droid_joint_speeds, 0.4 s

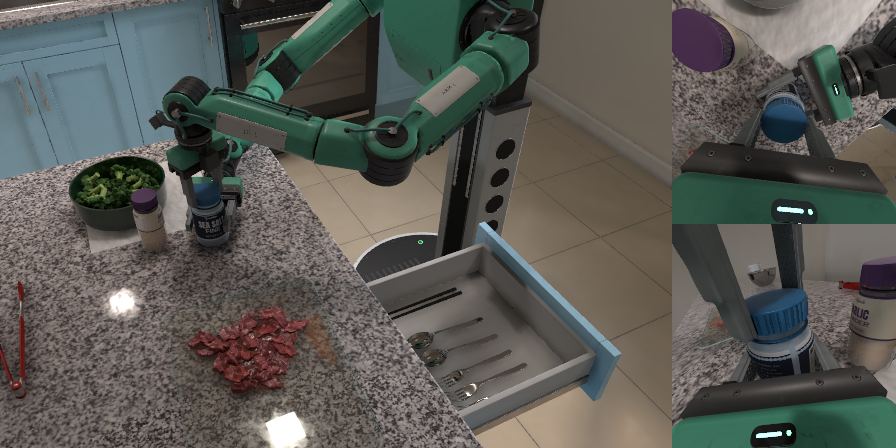R joints 55 6 -69 63 -64 11 -66, 743 191 186, 46 88 -14, 88 -47 0, 66. L joints 77 23 -68 67 72 -101 154, 734 172 252, -1 0 -100, -92 -40 1, 58. Torso joints 692. Camera 914 1174 994, -33 -69 -64, -90 43 0

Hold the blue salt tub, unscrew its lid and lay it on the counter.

[0.00, 0.00, 0.00, 0.00, 0.00, 0.00, 0.00, 0.46, -0.12, -0.06, 0.26, 0.00, -0.22, -0.14, 0.72, 0.54, -0.001]
